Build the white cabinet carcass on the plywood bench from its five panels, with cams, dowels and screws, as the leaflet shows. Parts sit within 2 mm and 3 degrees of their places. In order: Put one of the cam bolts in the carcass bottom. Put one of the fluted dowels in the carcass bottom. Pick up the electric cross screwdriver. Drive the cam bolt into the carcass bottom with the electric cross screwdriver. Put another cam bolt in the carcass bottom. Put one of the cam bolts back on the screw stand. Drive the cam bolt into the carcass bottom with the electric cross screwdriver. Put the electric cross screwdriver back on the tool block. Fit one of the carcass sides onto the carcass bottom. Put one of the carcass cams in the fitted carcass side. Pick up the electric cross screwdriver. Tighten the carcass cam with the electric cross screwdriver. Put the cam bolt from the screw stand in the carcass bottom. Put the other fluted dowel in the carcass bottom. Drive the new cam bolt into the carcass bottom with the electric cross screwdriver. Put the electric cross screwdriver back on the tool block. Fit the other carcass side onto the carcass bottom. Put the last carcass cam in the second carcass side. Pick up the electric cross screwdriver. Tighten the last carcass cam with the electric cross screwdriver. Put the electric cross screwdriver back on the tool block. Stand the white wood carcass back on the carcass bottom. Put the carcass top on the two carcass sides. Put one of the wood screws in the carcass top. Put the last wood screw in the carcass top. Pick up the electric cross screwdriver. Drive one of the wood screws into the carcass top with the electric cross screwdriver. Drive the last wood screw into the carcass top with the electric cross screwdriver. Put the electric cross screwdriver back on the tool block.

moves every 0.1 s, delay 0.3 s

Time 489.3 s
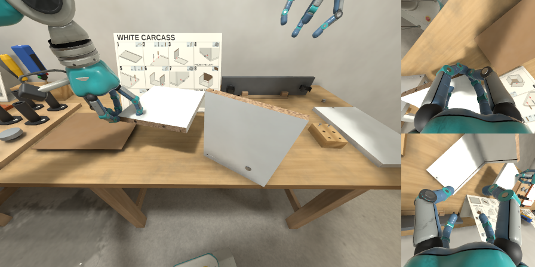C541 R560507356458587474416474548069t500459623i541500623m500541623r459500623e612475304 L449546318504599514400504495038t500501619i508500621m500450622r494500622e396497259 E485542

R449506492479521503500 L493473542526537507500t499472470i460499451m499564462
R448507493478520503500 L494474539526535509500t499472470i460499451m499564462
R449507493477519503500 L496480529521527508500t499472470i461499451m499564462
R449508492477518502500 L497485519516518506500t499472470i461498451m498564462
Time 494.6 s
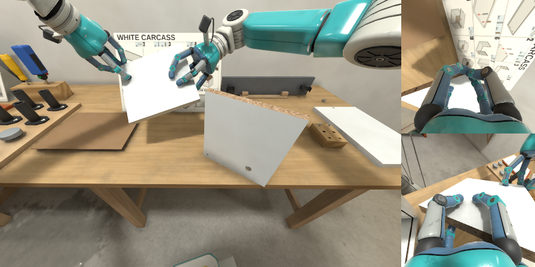C541 R485535336428547449459530586027t500479623i519500624m500519624r481500623e571503307 L444528351523577559439464571038t500501619i508500621m500450622r494500622e391488259 E485542

Rt500537467i454500444m500454444r545500445 Lt498474474i462495460m497562462
Rt500535469i454500446m500455446r544500448 Lt498474474i463495460m497562462
Lt498474474i463495461m497562462
Rt500533470m500455445r544500447 Lt498474474i463495461m497562462
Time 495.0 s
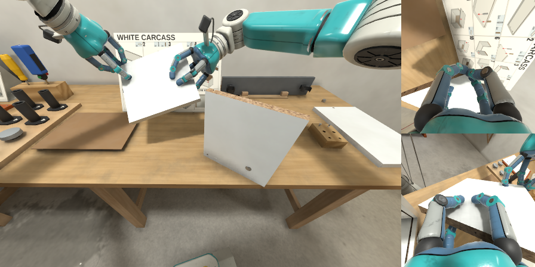C541 R485535336428547449459530586020t500483622i517500623m500516623r484500622e571503307 L444528351523577559439464571038t500501619i508500621m500450622r494500622e391488259 E485542

Lt498474474i463495461m497562462
Lt498474474i463495461m497562462
L500499499501500500500t499478481i466496469m498555475r539500454
Lt499491493i485498491m498525496r520500486
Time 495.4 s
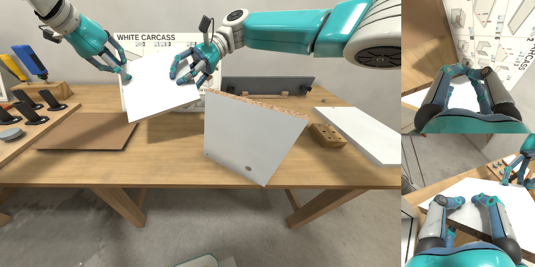C541 R485535336427547450460530586019t500484621i517500622m500516623r484500622e571503307 L444528351523578559439464571038t500501619i508500621m500450622r494500622e391488259 E485542

Lt500501500i501500500m500499500r499500500
Lt500502500i502500500m500498500r498500500
Lt500503500i503500500m500498500r498500499
Lt500504500i504500500m500498500r498500499
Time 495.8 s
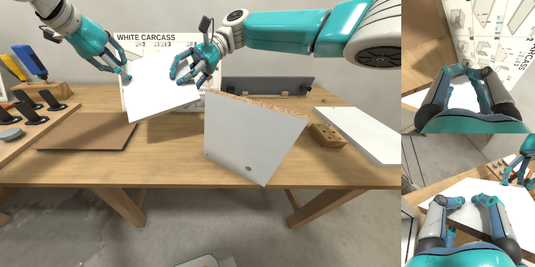C541 R485535336427547450460530586019t500484621i517500622m500516623r484500622e571503307 L444528351522577560439463570039t500502619i508500621m500449622r494500623e391488259 E485542

Lt500520503i518500501m500491501r483500500
Lt500530504i525500502m500482500r473500500
Rt500533472r544500448 Lt500535503i530500502m500481500r467500500
Lt500528501i526500501m500485499r472500500
